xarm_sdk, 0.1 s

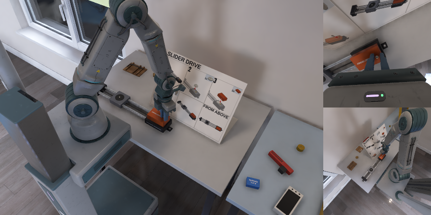R 336 -184 72, 0 0 -100, -38 -93 0, 16. Base. Camera -325 -625 960, 57 39 -72, 57 -82 0
arm.set_servo_cartesian([336.2, -183.7, 71.9, 179.8, -0.1, -22.1])
arm.set_gripper_position(126)
base.move(0.0, 0.0, 0.0)

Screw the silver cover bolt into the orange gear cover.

arm.set_servo_cartesian([336.2, -183.9, 71.8, 179.8, 0.0, 7.6])
base.move(0.0, -0.1, 0.0)
